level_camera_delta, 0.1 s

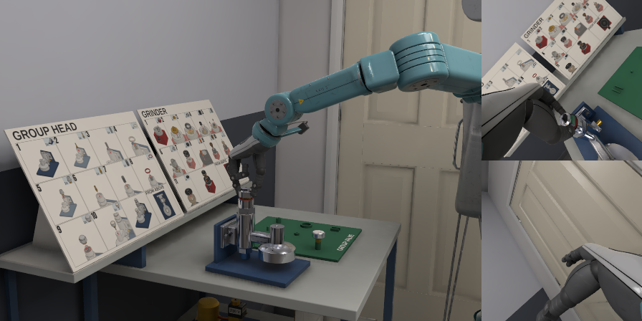R 793 122 1955, -94 1 34, 31 -32 89, 96, tips 15 -12 123, 21 106 124, 4 106 125. L 15 299 1220, 0 100 0, 83 0 -55, 14, tips 16 -27 124, 16 -66 125, 6 -45 63. Base. Camera 485, 0 19 98, 100 -1 0

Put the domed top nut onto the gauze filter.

R500500500 L499500498500522500486t498490497i501511497m500500500 B500500500
